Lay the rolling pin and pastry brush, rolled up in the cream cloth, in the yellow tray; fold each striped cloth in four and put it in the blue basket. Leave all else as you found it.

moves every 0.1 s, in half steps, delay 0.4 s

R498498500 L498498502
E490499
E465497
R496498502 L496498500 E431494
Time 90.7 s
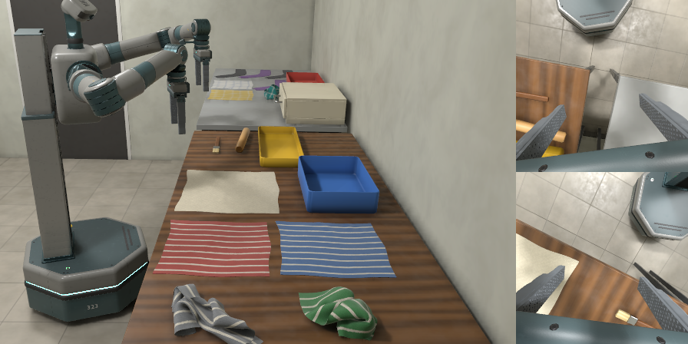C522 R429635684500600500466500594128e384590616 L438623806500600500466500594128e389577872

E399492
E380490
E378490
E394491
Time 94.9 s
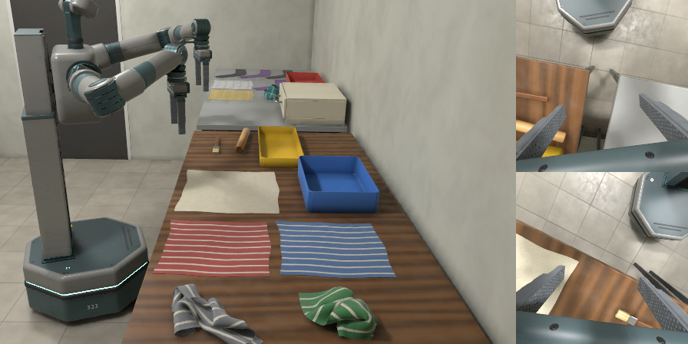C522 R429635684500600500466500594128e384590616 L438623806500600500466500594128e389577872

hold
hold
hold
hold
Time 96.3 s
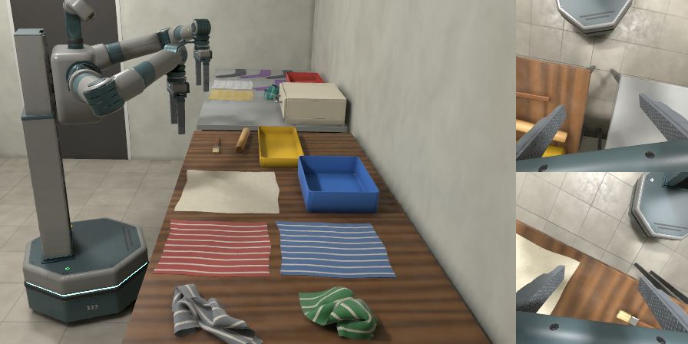C522 R429635681500600500466500594128e383590612 L439624803500600500466500594128e391577868

B491444477
B490439475
B489435473
R498498499 B489433471
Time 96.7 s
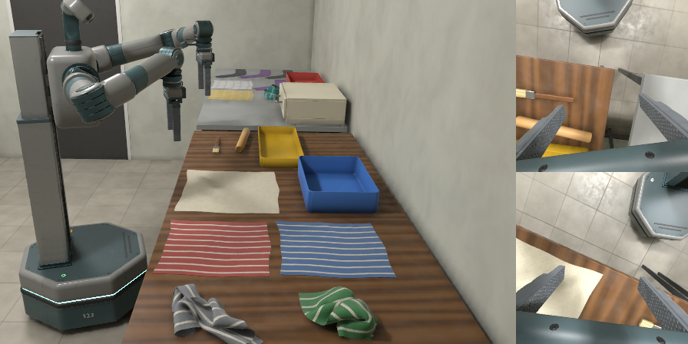C522 R428635658500600500471500596128e379591592 L445624779500600500471500596128e399577847

B489430470
B488429470
B488429470
B489431471
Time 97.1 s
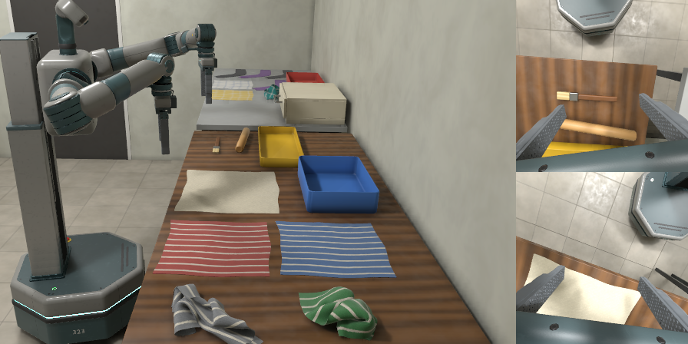C522 R424635622500600500479500598128e370591560 L450623741500600500479500598128e410577813

B489434472
B490437474
B491442475
B492447478
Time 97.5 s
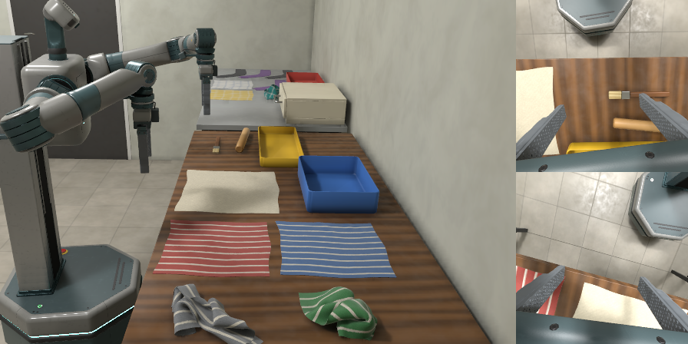C522 R416635582500600500487500599128e358590526 L452623699500600500487500599128e419577775

B492454480
B494461484
B495470487
B497478491
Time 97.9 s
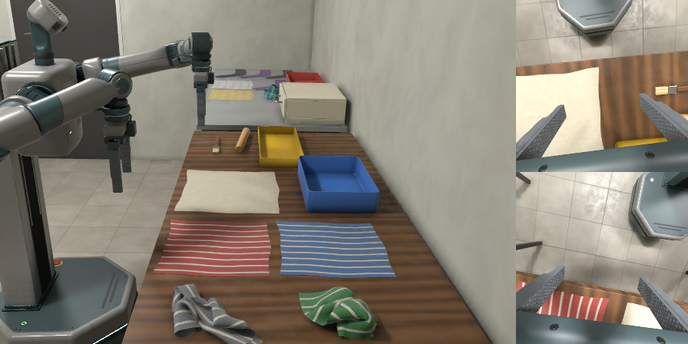C522 R408635550500600500494500600128e345590498 L452623664500600500494500600128e424577742

B498487494
hold
hold
hold
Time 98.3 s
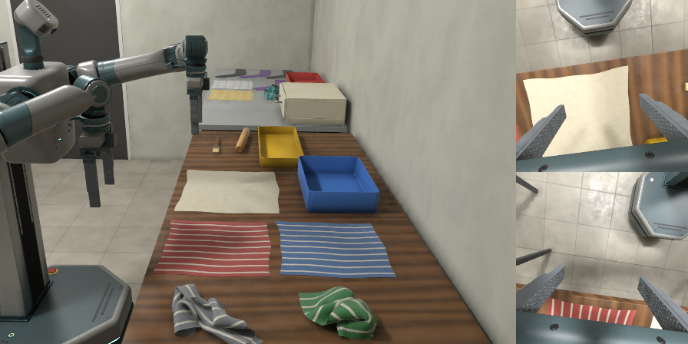C522 R402635533500600500498500600128e338590483 L451623645500600501498499600128e425577724

hold
hold
hold
hold
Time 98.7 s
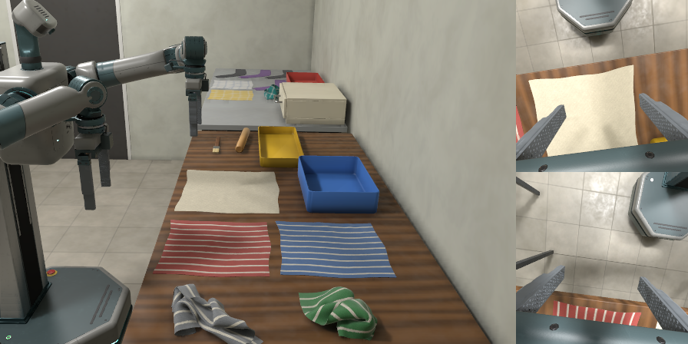C522 R401635532500600500498500600128e337590482 L451623644500600500498500600128e426577723

hold
L499502520500492500460e496490513
R498498502 L502504539500482500460e488476536
L503508565500470500460
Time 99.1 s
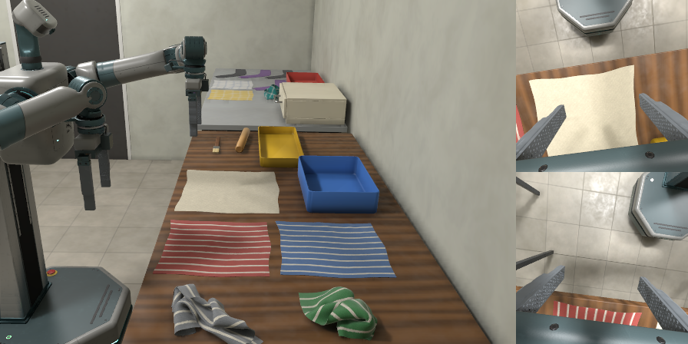C522 R401635531500600500498500600128e337590482 L450623643500600500498500600128e426577722

L506510586500462500462
L506514598500456500500
L507516603500454500500
L505516602500454500500
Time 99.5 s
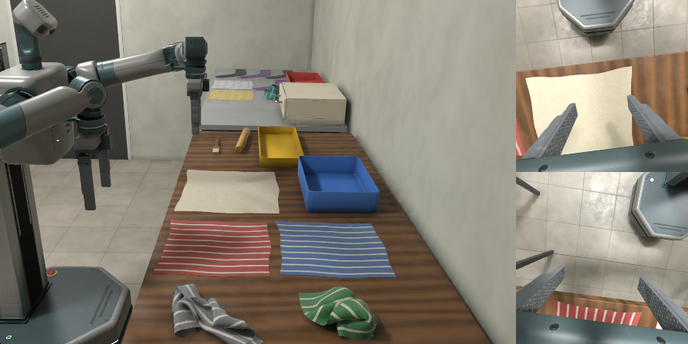C522 R401635531500600500498500600128e337590482 L451624648500600501491499600068e424574727

L505516600500454500500
L505514600500454500500
L507514601500454500500e466508577
L507514603500452500500
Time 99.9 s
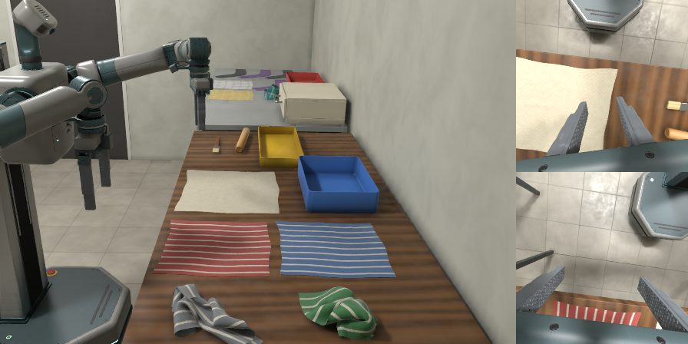C522 R401635532500600500498500600128e337590482 L453627664500600500466500594050e421576741

L507514603500452500500
L505516602500454500500
L505516600500454500500
L505516600500454500500
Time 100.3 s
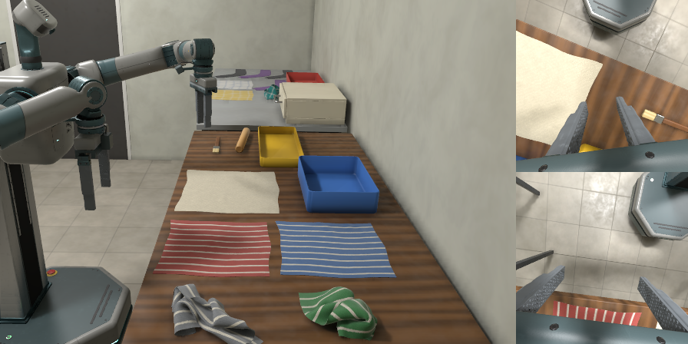C522 R401635532500600500498500600128e336591482 L454630680500600500442500582050e415577755

L507514601500454500500
L507514603502454500500
L507516603502454500500
L507520601500454500500e456510553
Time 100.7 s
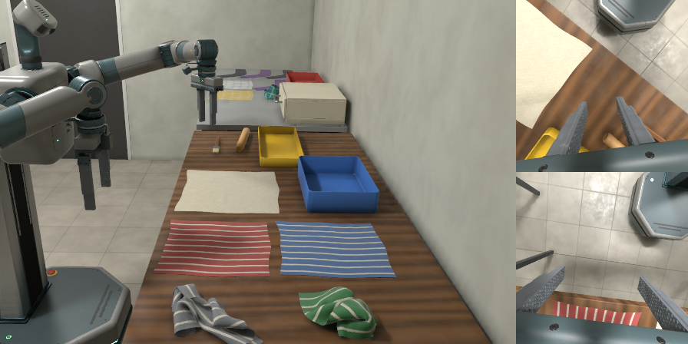C522 R401635532500600500498500600128e336591482 L456632697500600500423500563050e409580767

L507528601500454498500
L508546597500454498500
L509566593500456500500
L508584585500458500500
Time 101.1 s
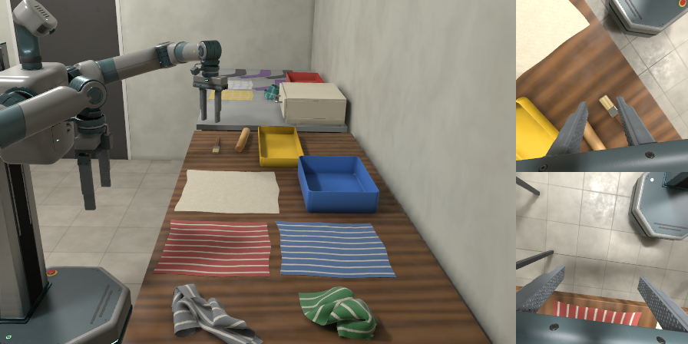C522 R401635532500600500498500600128e336591482 L457635713500600500409500541050e402582777

L509592579500462500500
L507584564502468498500
L505566552502476498500
L503540531500486500500
